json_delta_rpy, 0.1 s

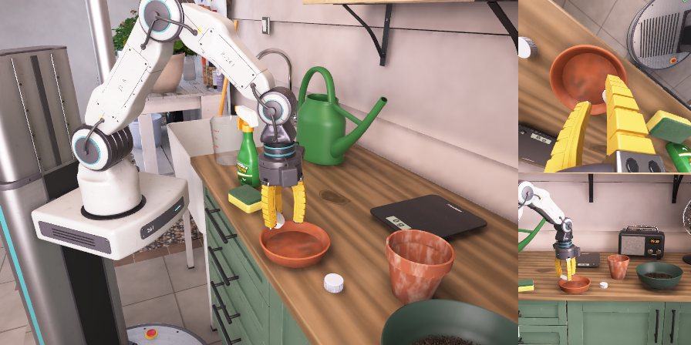R 487 43 63, 6 0 -100, -99 -10 -6, 46. Camera 716 -632 478, -36 85 -40, 92 38 -1

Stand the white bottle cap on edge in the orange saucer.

{"arm": {"position": {"x": 1.2, "y": -3.7, "z": -2.5}, "rotation": {"roll": -0.2, "pitch": 1.3, "yaw": -0.3}, "grip": 0.43}}
